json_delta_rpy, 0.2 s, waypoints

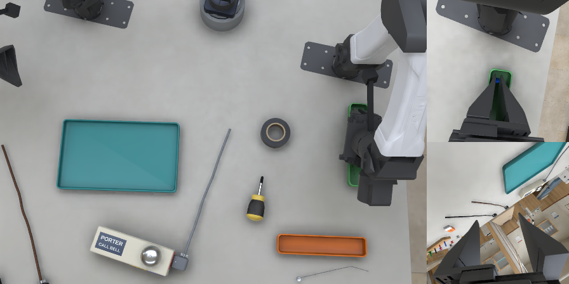R 311 -363 926, 66 42 -62, -18 89 41, 75. L 169 338 819, -43 -6 -90, -15 99 1, 9. Camera 505 104 1782, -20 -5 -98, -24 97 0

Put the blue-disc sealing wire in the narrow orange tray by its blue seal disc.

{"left": {"position": {"x": -2.4, "y": -0.7, "z": 12.1}, "rotation": {"roll": 0.0, "pitch": -0.5, "yaw": 0.0}, "grip": 0.08}}
